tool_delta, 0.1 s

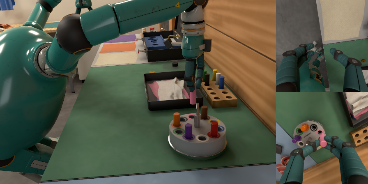R 137 281 664, 2 100 3, 45 -3 89, 7, tips 0 -12 145, 12 14 146, -12 11 146. L -304 201 1451, 0 100 1, 99 0 -17, 42, tips 0 30 146, 12 -29 147, -12 -29 146. Base. Camera 433, -3 40 92, 100 7 0

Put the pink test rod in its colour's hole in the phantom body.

R500490511500500502493t500511495i500489496m500492497 L500500500500500500501t500500500i500500500 B500500500
